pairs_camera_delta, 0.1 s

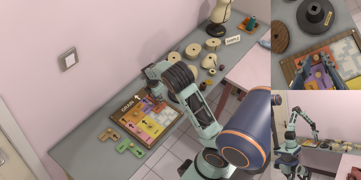R 123 49 1549, 19 48 86, 63 61 -48, 31. Base. Camera 1284, 0 -62 -78

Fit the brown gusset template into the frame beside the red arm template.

position x=-3 y=-3 z=-9 rotation rx=+0.1 ry=+0.0 rz=-0.1 | base forward=+0 left=+0 turn_left=+0.0
